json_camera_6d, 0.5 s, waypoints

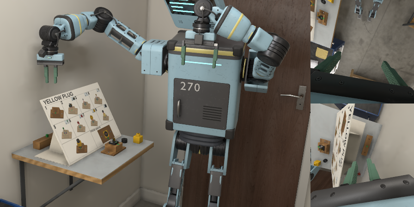R -468 -104 1732, -5 96 27, -100 -3 -7, 26. L 168 -156 1489, -5 96 27, 96 13 -27, 110. Base. Camera 714, 5 -96 -27
{"right": {"position": [-0.468, -0.104, 1.732], "rotation": [0.058, 0.269, -0.961, -0.997, -0.030, -0.068], "gripper": 0.026}, "left": {"position": [0.168, -0.156, 1.489], "rotation": [0.290, -0.244, 0.925, 0.955, 0.129, -0.265], "gripper": 0.110}, "base": [0.000, 0.000, 0.000]}

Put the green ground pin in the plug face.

{"right": {"position": [-0.501, 0.082, 1.798], "rotation": [0.366, 0.265, -0.892, -0.929, 0.057, -0.365], "gripper": 0.026}, "left": {"position": [0.167, -0.156, 1.489], "rotation": [0.290, -0.244, 0.925, 0.956, 0.128, -0.266], "gripper": 0.110}, "base": [0.000, 0.000, 0.000]}
